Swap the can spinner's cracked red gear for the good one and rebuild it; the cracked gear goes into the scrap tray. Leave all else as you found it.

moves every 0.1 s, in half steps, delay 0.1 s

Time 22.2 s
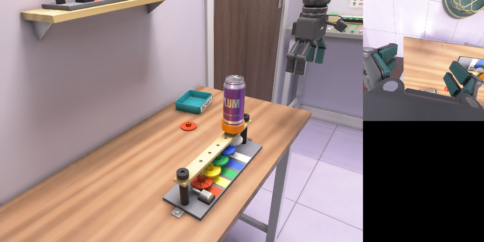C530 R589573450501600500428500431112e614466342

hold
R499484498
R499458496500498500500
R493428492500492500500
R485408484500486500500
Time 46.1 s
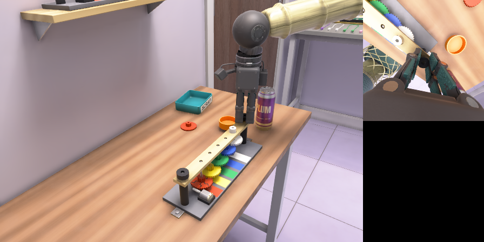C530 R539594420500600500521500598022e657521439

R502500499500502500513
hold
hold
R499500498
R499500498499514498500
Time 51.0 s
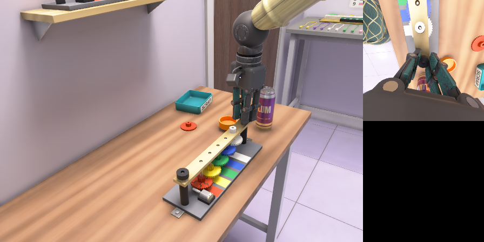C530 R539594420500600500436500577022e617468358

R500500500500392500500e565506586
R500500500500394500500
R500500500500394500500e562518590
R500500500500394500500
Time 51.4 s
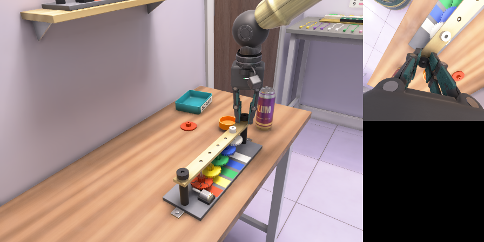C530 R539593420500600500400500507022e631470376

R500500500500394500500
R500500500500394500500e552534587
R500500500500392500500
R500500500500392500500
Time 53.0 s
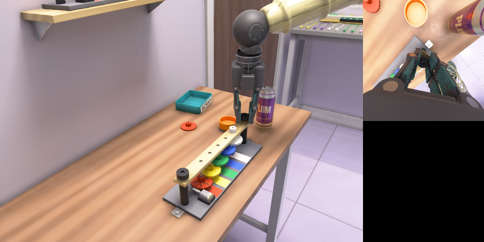C530 R539593420500600500600500502022e656509430

R500500500500392500500
R500500500500392500500e505542528
R500500500501394502500
R500500500501404502500e503536523
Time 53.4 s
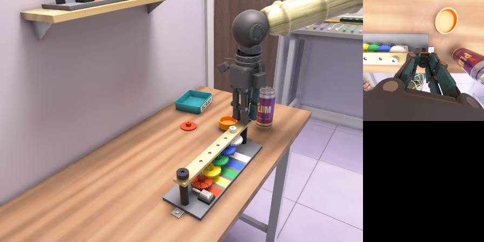C530 R539593420500600500567500574022e657518437

R500500500500420500500
R500500500500446500500
R500500500501476502500
R500500500500494500500
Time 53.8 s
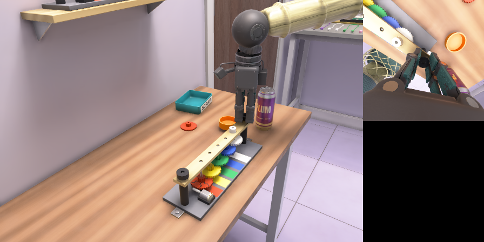C530 R539593420500600500523500597022e657522439

hold
hold
R500500500500500500513
hold
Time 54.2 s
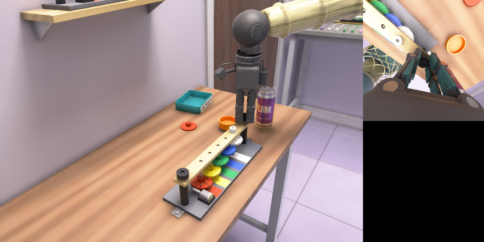C530 R539593420500600500521500598022e657522439

hold
hold
R499500498500516500500
R499500498500542500500e501490493
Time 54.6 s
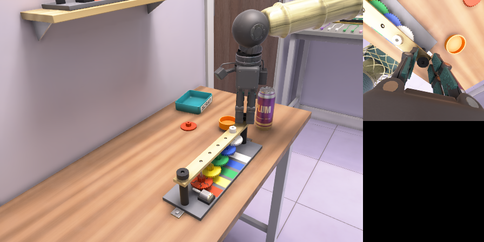C530 R539593420500600500522500597035e657521439

R499500498500568500500
R499500498500590500500e499470481
R499498498500602500500
R501498497500606500500e497460475
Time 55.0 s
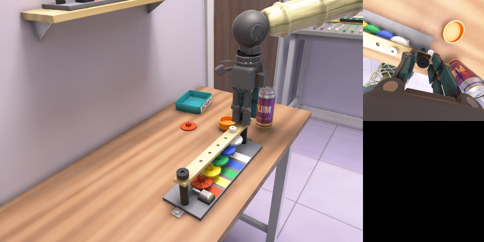C530 R539593420500600500571500571035e657515435

R500498500500608500500
R500500500500608500500e494456470
R499500498500606500500
R499498498500606500500e491456462
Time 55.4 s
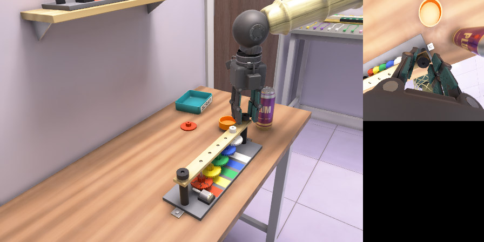C530 R539593420500600500600500497035e656506428

R499498498500608500500
R500498500500608500500e487452458
R500498500500608500500
R500500500500606500500e480450450
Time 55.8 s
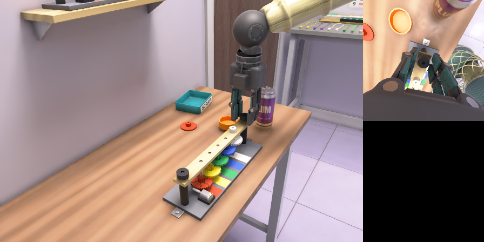C530 R539593420500600500567500426035e653495419

R499498498500606500500
R499498498500608500500e476450441
R500498500499608498500
R500500500499606498500
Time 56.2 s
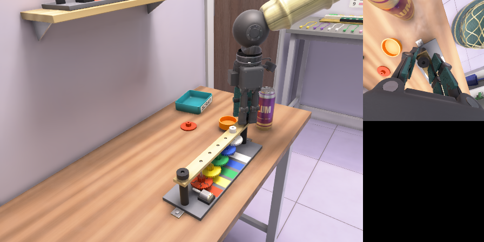C530 R539593420500600500492500400035e648484406

R500500500500606500500e465454428
R499498498500606500500
R500498500500606500500e459460424
R499498498500606500500
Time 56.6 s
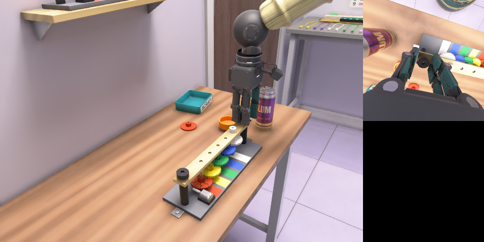C530 R539593420500600499423500436035e639475390

R499498498500608500500e452468418
R500500500500608500500
R500500500500606500500
R500500500499606498500e443486415
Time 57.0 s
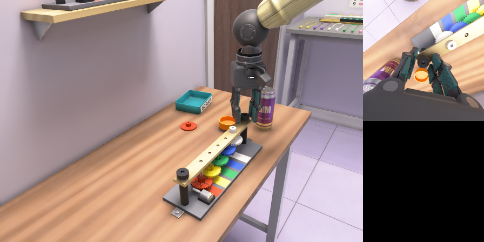C530 R539593420500600500401500512035e628469371

R499498498500606500500
R500500500500606500500e439496417
R500500500500596500500
R500500500500580500500
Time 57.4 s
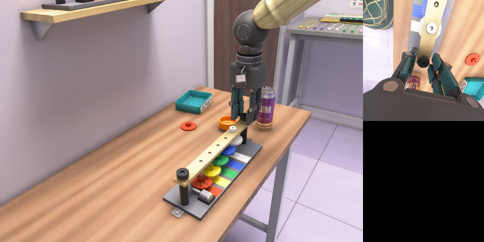C530 R539593420500600500439500580035e615468354

R500500500500554500500e467504461
hold
R500500500500504500500
hold
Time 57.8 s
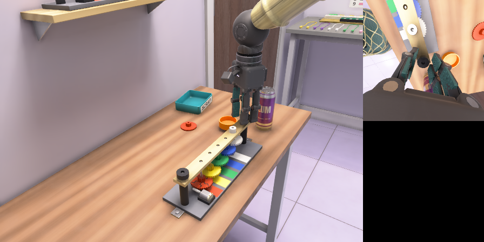C530 R539593420499600500468500595035e611468349

R499500498499500498465
hold
hold
hold
